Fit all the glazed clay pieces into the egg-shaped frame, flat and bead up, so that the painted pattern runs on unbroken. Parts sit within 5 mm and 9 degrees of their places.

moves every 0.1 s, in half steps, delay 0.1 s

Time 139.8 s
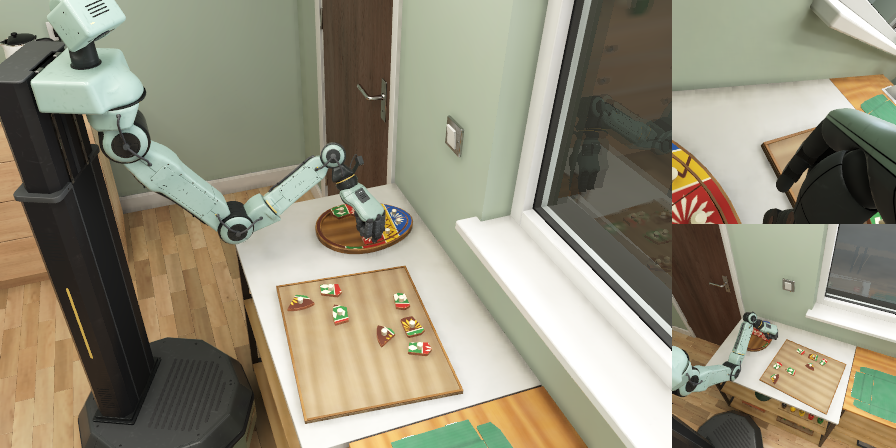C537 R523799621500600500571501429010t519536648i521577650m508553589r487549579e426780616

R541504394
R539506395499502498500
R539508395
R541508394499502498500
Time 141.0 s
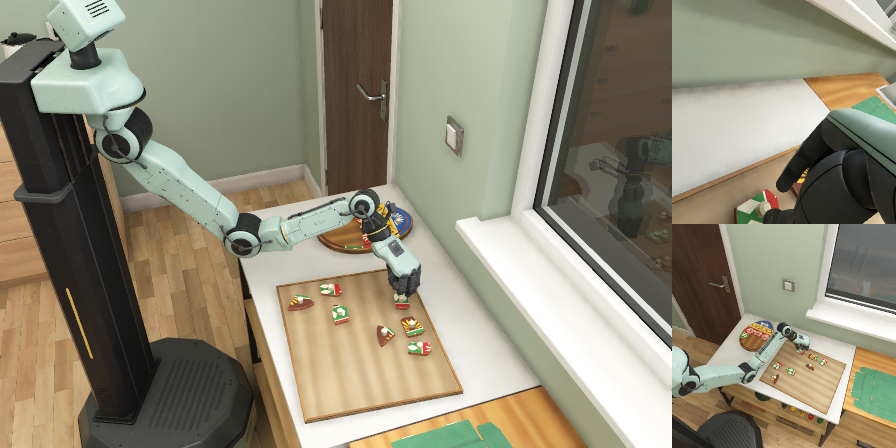C537 R541805574500600500570500428010t519536648i521577650m508553589r487549579e434775597

hold
hold
R500500500
R500502500
R500506500
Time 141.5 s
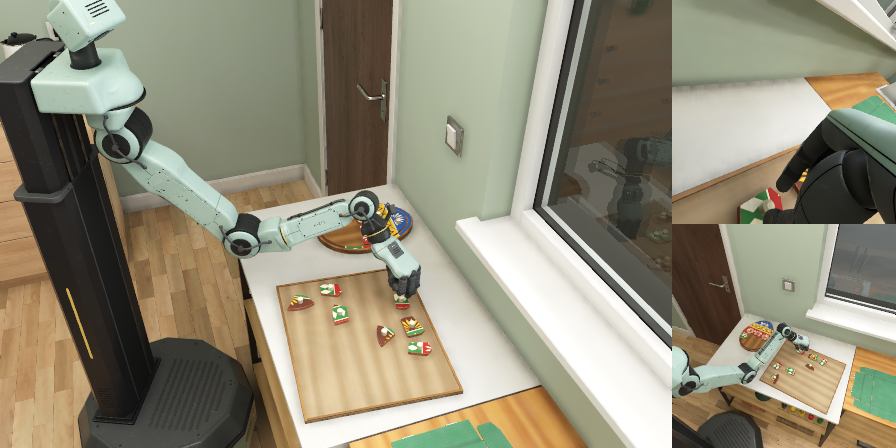C537 R541806575500600500570500428010t519536648i521577650m508553589r487549579e434775597

R500510500
R500510500
R500508500
R500508500
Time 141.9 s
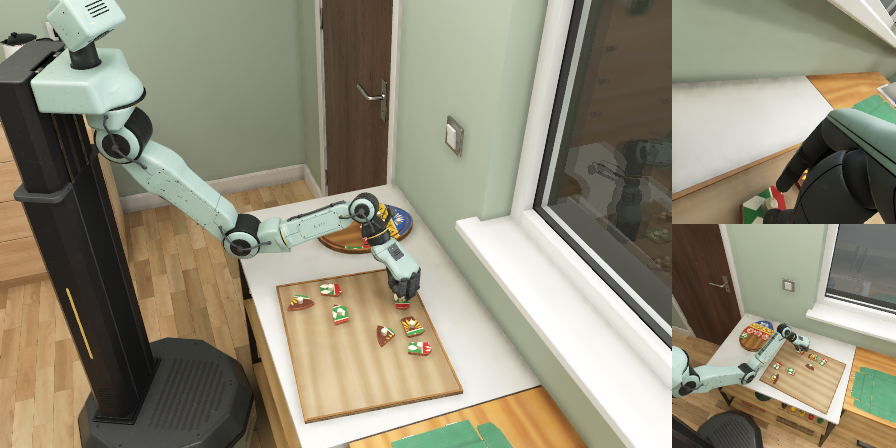C537 R541808575500600500570500428010t519536648i521577650m508553589r487549579e434775597

R500510500
R498510501
R498510501
R500510500
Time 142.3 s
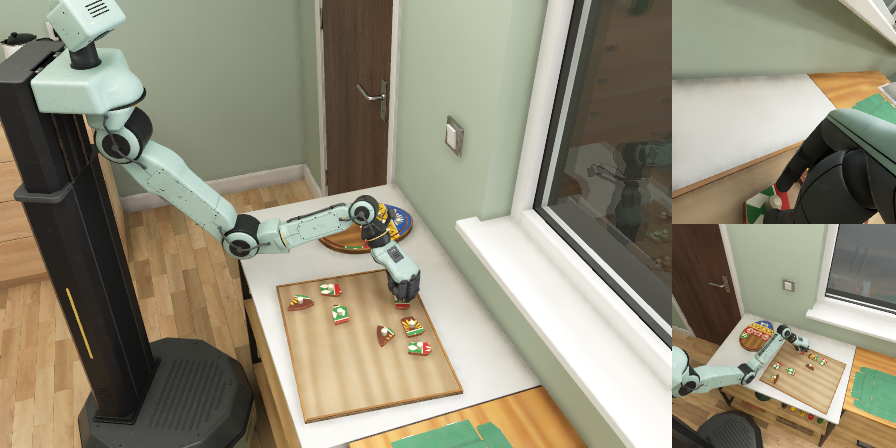C537 R541810575500600500570500428010t519536648i521577650m508553589r487549579e433776597

hold
R500502500
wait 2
Ri500499500
Rt500503500i500495500
Rt500504500i501494500
